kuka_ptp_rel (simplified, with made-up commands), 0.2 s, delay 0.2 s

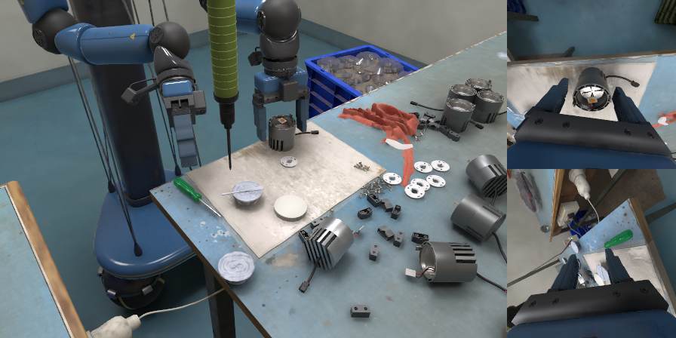R joints -25 4 98 -40 -68 -36, 587 -128 78, 72 -32 -62, -56 27 -79, 50. L joints -13 21 83 0 -96 -2, 580 97 40, 13 -4 -99, 26 97 0, 82. Torso joints 745. Camera 1094 -367 490, -62 47 -63, 61 79 -1

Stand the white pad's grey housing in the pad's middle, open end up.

R: PTP_REL {A1 0.00, A2 0.04, A3 -0.06, A4 0.00, A5 0.01, A6 0.00}
L: PTP_REL {A1 0.02, A2 0.03, A3 -0.07, A4 0.01, A5 0.03, A6 -0.01}
L: GRIP(46.3)
